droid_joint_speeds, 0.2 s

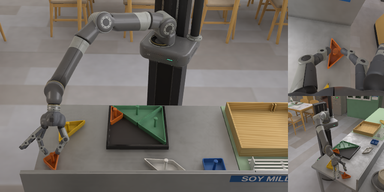R joints 37 70 26 62 19 30 -2, 880 -202 79, 64 28 -72, 47 -88 8, 30, tips 0 -28 176, 30 125 157, 0 25 179, -30 125 157. Torso joints 845. Base. Camera 1762 596 1301, -73 -29 -62, -40 92 3

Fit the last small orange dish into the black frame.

[-0.02, 0.17, 0.01, -0.12, 0.00, -0.03, -0.05, 0.87, 0.000, 0.012, 0.000, 0.000, 0.000, 0.000, 0.000, -0.014, -0.005, 0.000, 0.000, 0.000, 0.000, 0.000, 0.000, 0.00]
